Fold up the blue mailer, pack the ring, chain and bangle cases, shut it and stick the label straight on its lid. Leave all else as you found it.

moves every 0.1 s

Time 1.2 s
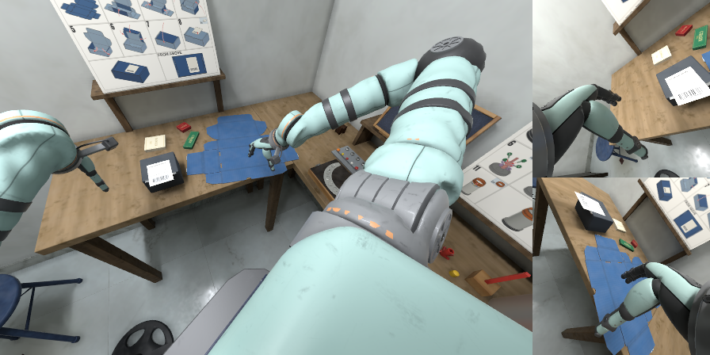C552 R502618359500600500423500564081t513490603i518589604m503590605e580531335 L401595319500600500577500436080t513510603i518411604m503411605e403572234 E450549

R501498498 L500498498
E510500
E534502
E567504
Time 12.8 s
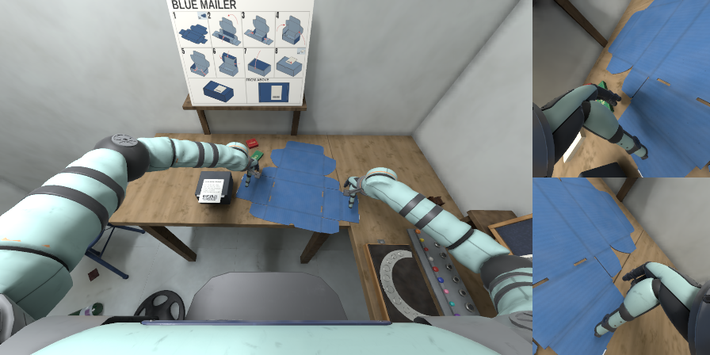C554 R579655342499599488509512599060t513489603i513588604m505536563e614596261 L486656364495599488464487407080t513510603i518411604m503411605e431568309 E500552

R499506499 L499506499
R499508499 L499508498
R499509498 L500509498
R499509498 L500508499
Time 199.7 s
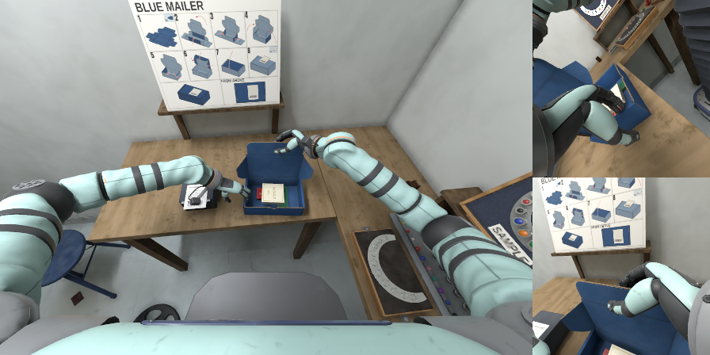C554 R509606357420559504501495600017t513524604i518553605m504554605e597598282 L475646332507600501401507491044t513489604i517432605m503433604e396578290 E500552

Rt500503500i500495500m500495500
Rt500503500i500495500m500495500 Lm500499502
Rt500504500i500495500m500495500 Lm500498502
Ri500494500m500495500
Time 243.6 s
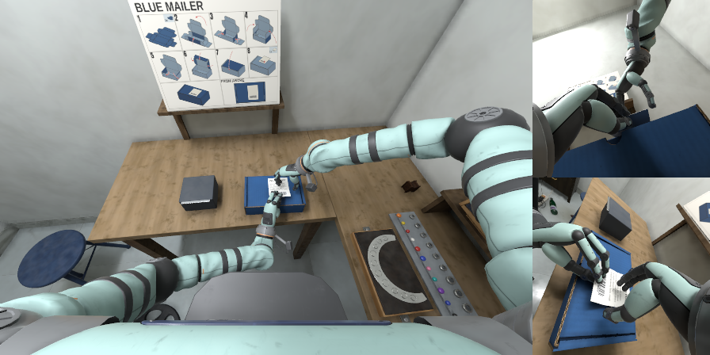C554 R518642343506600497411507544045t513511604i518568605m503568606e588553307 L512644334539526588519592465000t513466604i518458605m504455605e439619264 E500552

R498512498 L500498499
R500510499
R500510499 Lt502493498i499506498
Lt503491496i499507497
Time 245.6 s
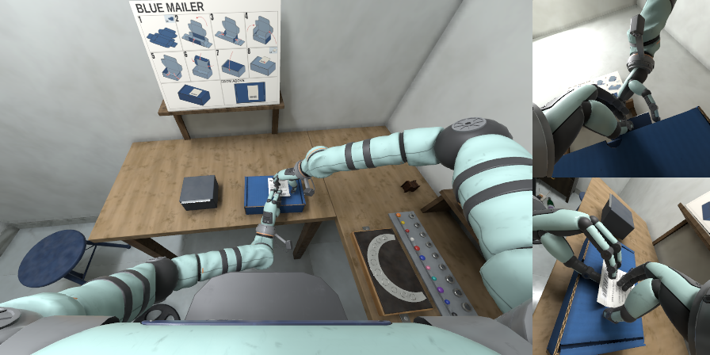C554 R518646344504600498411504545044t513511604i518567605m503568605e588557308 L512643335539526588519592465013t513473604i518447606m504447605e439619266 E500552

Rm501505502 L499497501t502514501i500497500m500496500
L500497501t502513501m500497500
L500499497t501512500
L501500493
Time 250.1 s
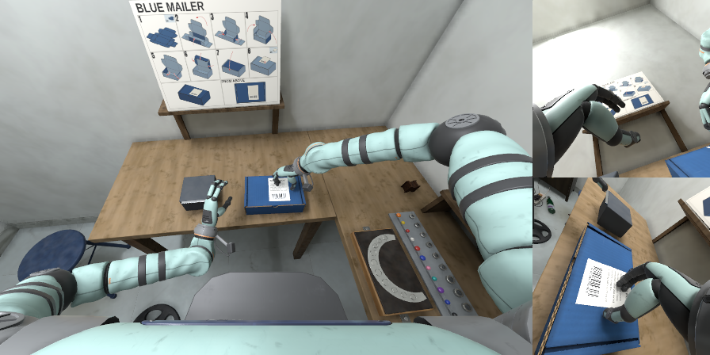C554 R518646348505600497411506545042t513511604i518565605m504566605e585556309 L470625328539526588519592465049t513492604i518430606m504429605e395606257 E500552

R501502513i499504500m498506501
R501497509t500496500i499509500m498510501
R502486505t500492500i499514500m499514501
R513477500501498500500i500509500m500512500
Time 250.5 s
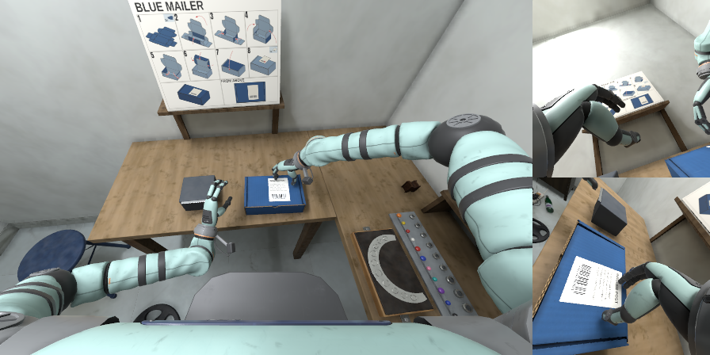C554 R518642351505600497411506545058t513506605i517577606m502578606e585556308 L470626327539526588519592465049t513492604i518430606m504429605e394606255 E500552

R533475492501494502500i500502500m501502500
R547480488501491504500m501497500
R554487487501490505500m501496500
R556491487501490505500e543511467
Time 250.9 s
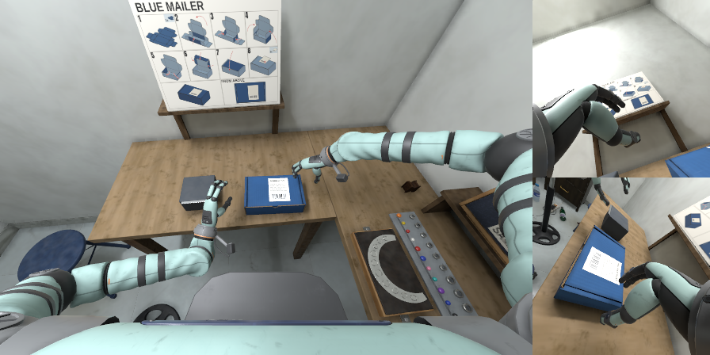C554 R539635347500600499406500533061t513503604i517576606m503577606e604555299 L469625327539526588519592465049t513492604i518430606m504429605e394606256 E500552

R555492488501489504500e537509466
R554492488501489504500e532508466
R554492488501490505500m500499500e527506468 L499499499
R548493489501491505500e519503476
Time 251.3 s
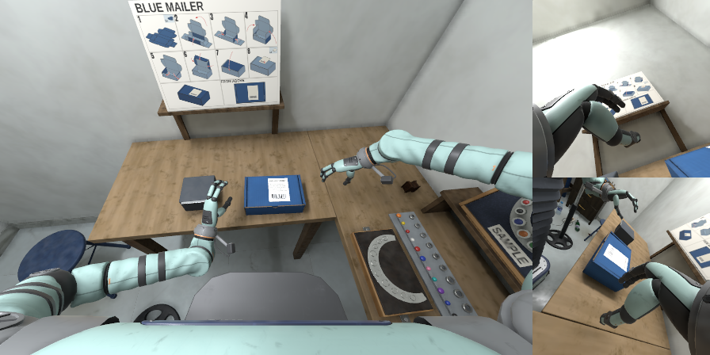C554 R562632342493600501402493518061t513503604i517576606m504576606e619558284 L470626327539526588519592465049t513492604i518430606m504429605e394606256 E500552

R537494491501493503500
R524496494500495502500
R510498497
hold
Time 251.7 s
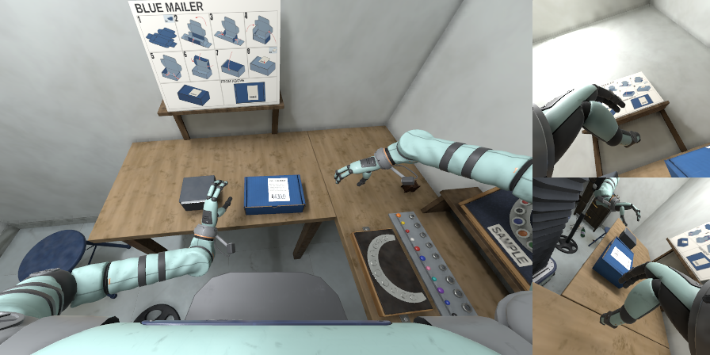C554 R570631341490600501401490512061t513503604i517576606m504576606e622559279 L469626327539526588519592465049t513492604i518430606m504429605e394606256 E500552

hold
hold
hold
hold
L500498497
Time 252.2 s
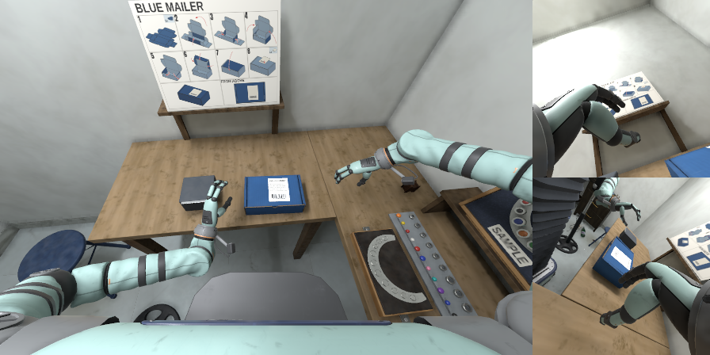C554 R571631341491600501401491512061t513503604i517576606m504576606e622559279 L469626327539526588519592465049t513492604i518430606m504429605e394606256 E500552

hold
R499498499
L499499499
hold
R498499499t500502500m500498500
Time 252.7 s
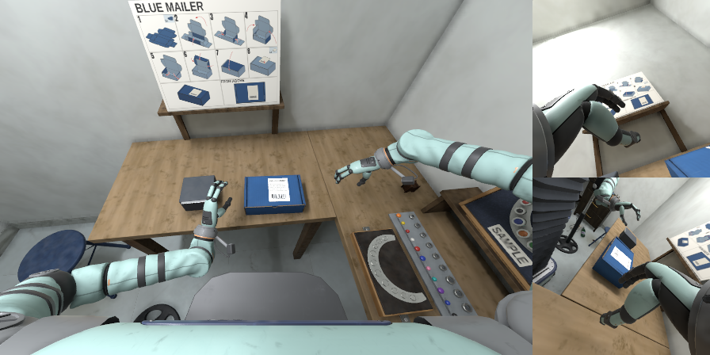C554 R570631341491600501401491512061t513503604i517576606m504576606e622559279 L470625327539526588519592465049t513492604i518430606m504429605e394606255 E500552

R489500499500502499500t500505500i501497500m500495500
R477500499500505498500t500505500
R462502500499508496500t500505500i500496500m500495500
R450503500498510495500t500504500i500496500m500496500
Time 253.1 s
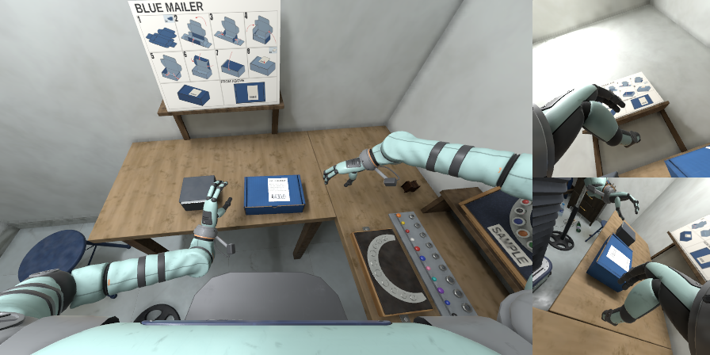C554 R558633341495600500402495521051t513508604i518573606m504570606e620558283 L469625327539526588519592465049t513492604i518430606m504429605e394606256 E500552

R445503500499512495500i500496500e478488528
R444503499499512495500i500496500e470482534
R444503499499511495500t500505500m500498500e462480537
R445504499499511496500t500501500i500499500m500500499e456482536
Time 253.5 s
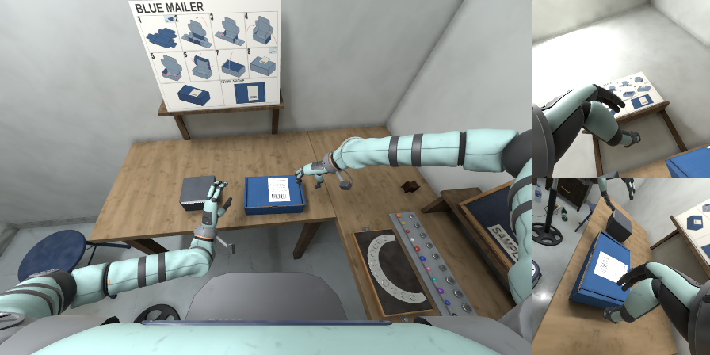C554 R534635341503600498407503538044t513512604i518569606m504567606e607551297 L470626327539526588519592465049t513492604i518430606m504429605e394606255 E500552

R447507499499509497500i500499500
R449512498499506497500m500501500
R460514498500504498500
R472512498
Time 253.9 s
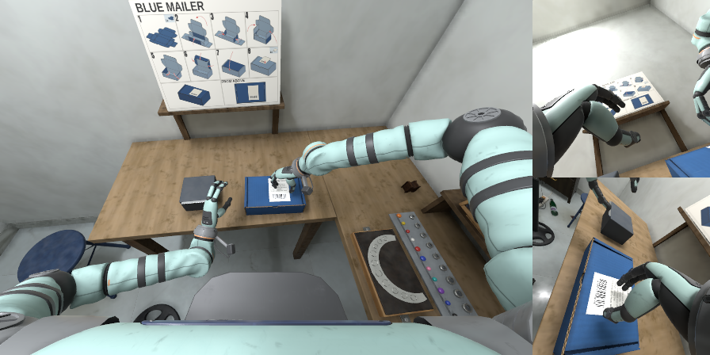C554 R514641340506600496411507545044t513511604i518568606m504568605e589552307 L470626327539526588519592465049t513492604i518430606m504429605e395606255 E500552

R486511499
R496511500
R500510500
R501510500
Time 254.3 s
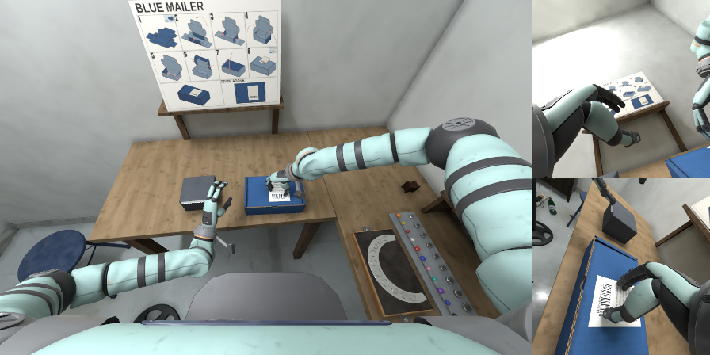C554 R511646341506600497411507545044t513511604i518568606m504568605e585558309 L470625327539526588519592465049t513492604i518430606m504429605e394606255 E500552

R500506502
R501503505i500501500
R502503509
R502503513m499503501
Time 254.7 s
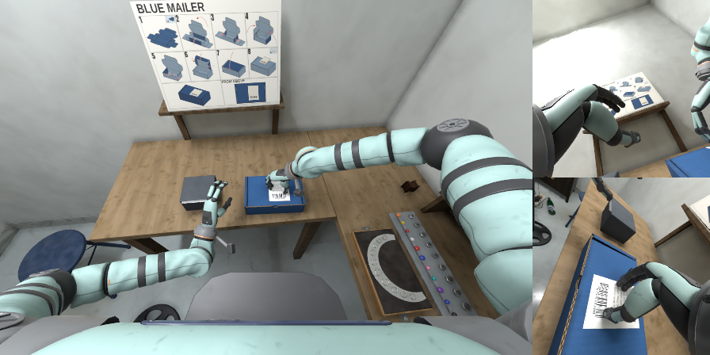C554 R511646344505600497411506545042t513511604i518566605m504566605e583558310 L470625327539526588519592465049t513492604i518430606m504429605e394606256 E500552

R501503514i499503500
R501503514i499504500m499504501e491501503
R502503514e492502502
R503502512i499505500m499505501e496505500
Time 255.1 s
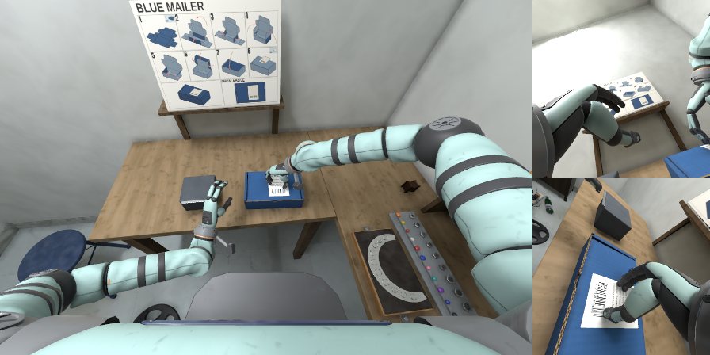C554 R511646350505600497411506545043t513511604i518567605m503567605e581558310 L470625327539526588519592465049t513492604i518430606m504429605e394606256 E500552

R508502508e501505499
R512503504e505502498
R515503502m500503502
R517503501
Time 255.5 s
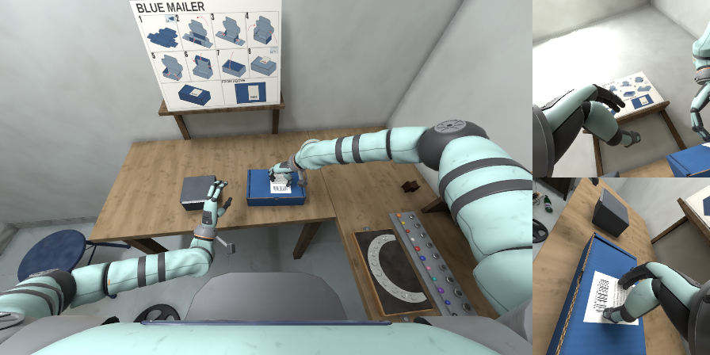C554 R515646351505600498411505545048t513511604i517571605m504572605e583559310 L470626327539526588519592465049t513492604i518430606m504429605e395606256 E500552

R517503500i500499501m499499502
R517503499i501497500
R517504499m499495501
R517504500m499493501
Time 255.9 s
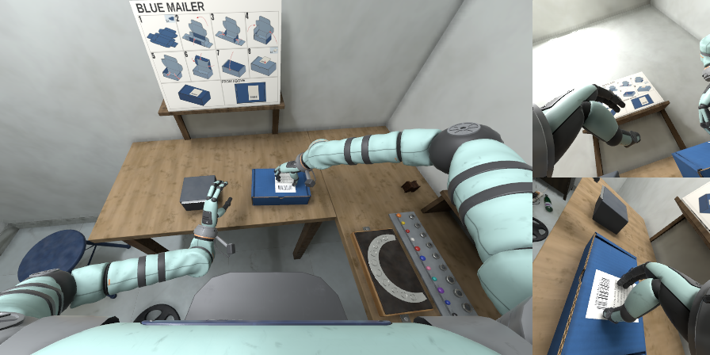C554 R521646352505600498411505545048t513511604i518568605m503574606e588559308 L470625327539526588519592465049t513492604i518430606m504429605e395606256 E500552

R515504500m499492500
R512503499t500496500i500504500m499495500
R510495498t500492500i500508500m500501500
R510485497499500499500i500507500m500503501
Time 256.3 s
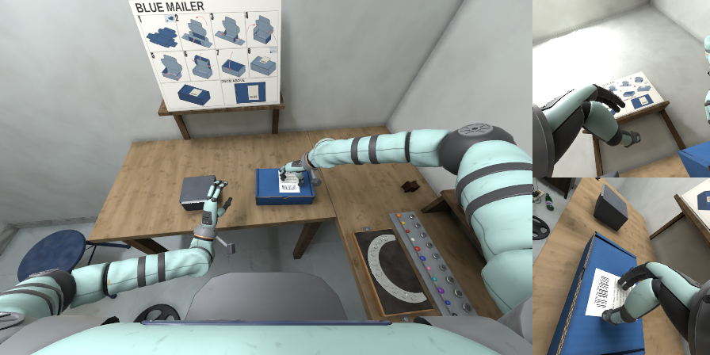C554 R525644351505600497411506545054t513506605i518573605m503572606e591559306 L470625327539526588519592465049t513492604i518430606m504429605e394606255 E500552

R520478494500497501500m501505500
R535478490500493503500
R544483487501490504500
R547488487501490504500
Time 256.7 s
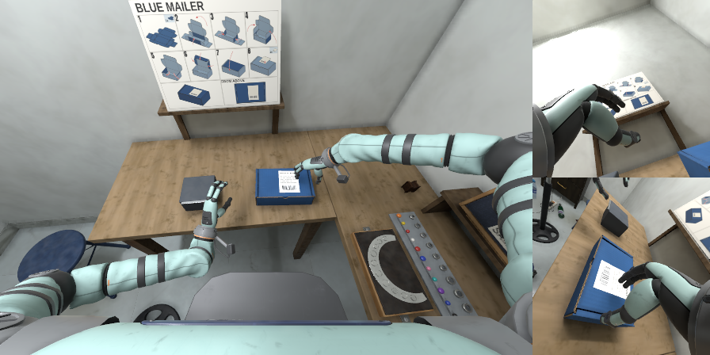C554 R540637348502600499406502535060t513503604i518576605m504576606e605557298 L470625326539526588519592465049t513492604i518430606m504429605e394606255 E500552

R548490488501490505500
R548490488501489505500e528505472
R548491488501489504500
R546491489501490504500
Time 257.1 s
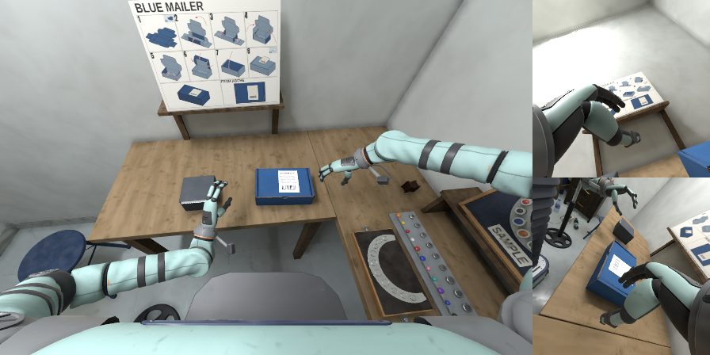C554 R561633343495600501402495520060t513503604i518576605m504576606e618559285 L470625327539526588519592465049t513492604i518430606m504429605e394606255 E500552

R538492490501492504500
R528493492501494503500
R515496495500496502500
R505498498
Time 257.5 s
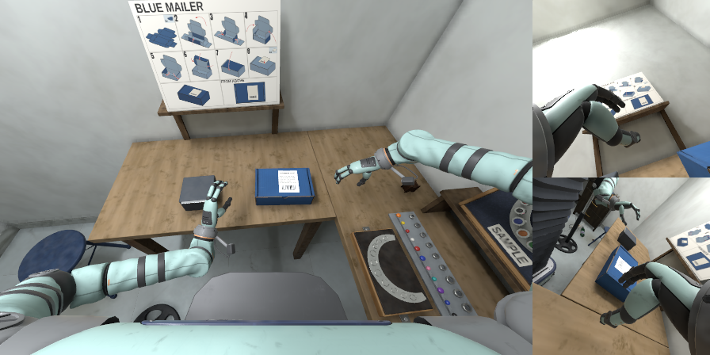C554 R571631340490600501401490512060t513503604i518576605m504576606e622559279 L469625327539526588519592465049t513492604i518430606m504429605e394606256 E500552

hold
hold
R490500505500499499500t500503500i500497500m500498499
R479501510500498498500t500506500i500494500m500495499
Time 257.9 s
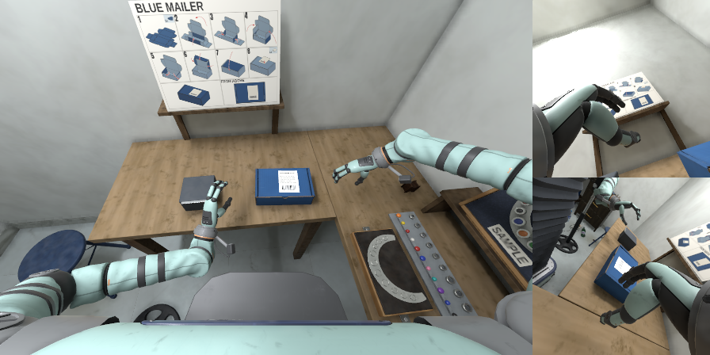C554 R568631342491600501401491511057t513504604i518574605m504574605e621560280 L469625327539526588519592465049t513492604i518430606m504429605e394606256 E500552

R467503516500498498500i500494500m500495500
R458504522500497498500t500505500i500495500m500495500e472507530
R455504524500496498500t500504500i500497500m500499500e466506533
R455503523501496497500t501514498i500491499m500496499
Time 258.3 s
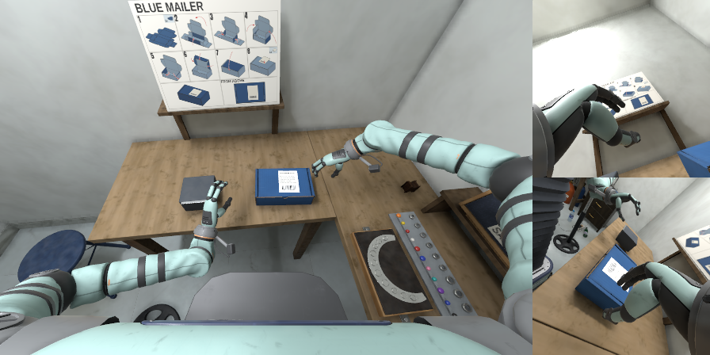C554 R550634352494600500400494506046t513510604i518568605m504570605e610563292 L470625327539526588519592465049t513492604i518430606m504429605e394606255 E500552

R455504522501497497500t500503500i500497500m500499500
R455505522501497498500t500498500i500502500
R455509519501497498500
R457514514
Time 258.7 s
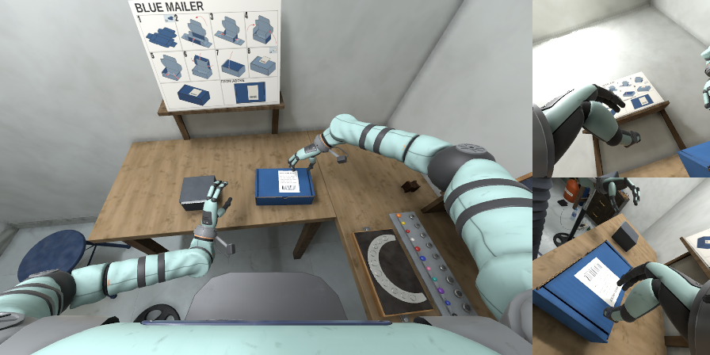C554 R531638361497600499400498501044t513512604i518568605m504569605e591568303 L470625326539526588519592465049t513492604i518430606m504429605e394606255 E500552

R466515508
R476513502e475508506
R488511499501500500500
R497510499
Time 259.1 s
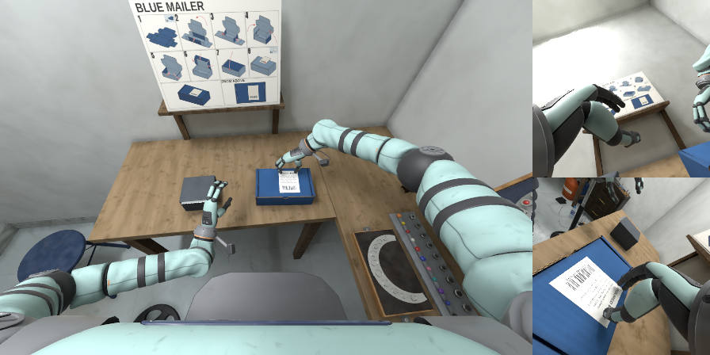C554 R522644362498600500400498501045t513511604i518568605m504569605e579572306 L470625326539526588519592465049t513492604i518430606m504429605e395606255 E500552

R501510499
R501510499
R501507499
R501506498
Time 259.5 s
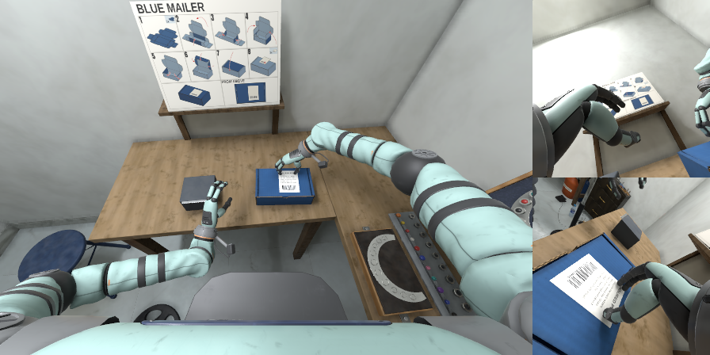C554 R522646364498600501400498501045t513510604i518568605m503568605e577575307 L470625327539526589519592465049t513492604i518430606m504429605e395606256 E500552

R501502499m500500501
R502497499t500500501
R502492499
R503487498t500498500i500502500m500502500
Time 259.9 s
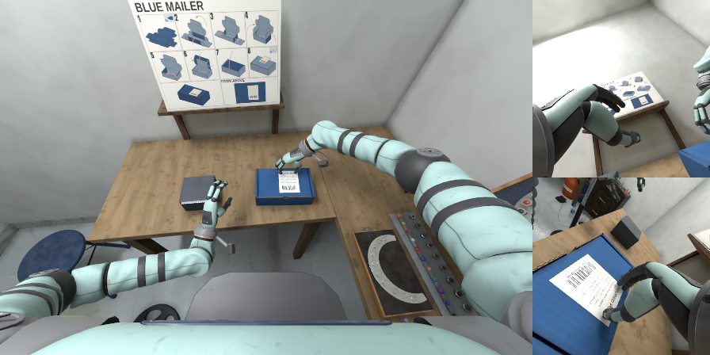C554 R522644362498600500400498501046t513510605i518568605m504569606e578573306 L470626326539526588519592465049t513492604i518430606m504429605e394606255 E500552

R510484495t500492500i500508501m500508500
R521482493t500488500i500512501m500512500
R535481491500501501500e533486492
R547482488499502501500i500505499e541485486
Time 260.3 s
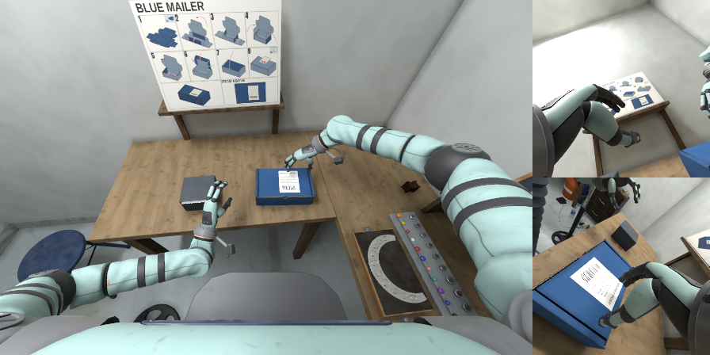C554 R534637360498600501400498502068t513499605i518580606m504580606e590568304 L470625327539526588519592465049t513492604i518430606m504429605e395606255 E500552

R553486486499503502500e542489480
R555491485500504503500e540493477
R556492485500504502500
R555493485499504502500
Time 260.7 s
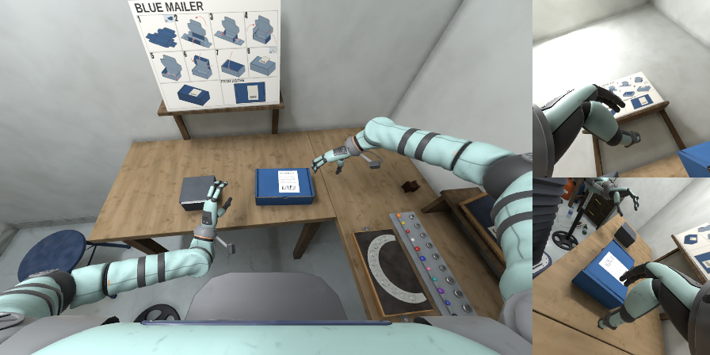C554 R558633354494600501400494508070t513498605i518581605m504581606e608564294 L469625327539526588519592465049t513492604i518430606m504429605e394606255 E500552

R554493485499504502500e528502472
R553494486500504502500e524506472
R543495488500504502500e518505476
R530496491
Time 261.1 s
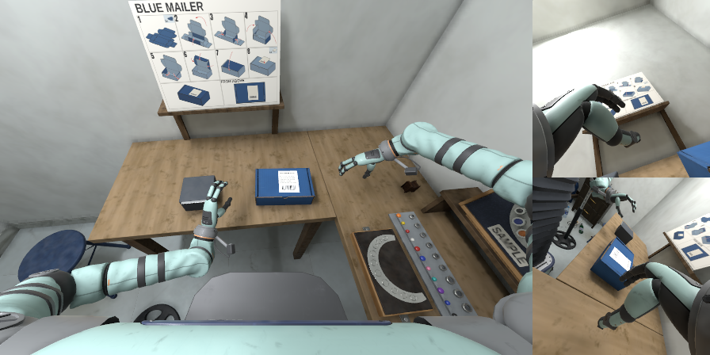C554 R578631349491600502401491514070t513498605i518581605m504581606e619565282 L469625327539526588519592465049t513492604i518430606m504429605e394606256 E500552

R515498495
hold
R499498499500501500500
R499498499
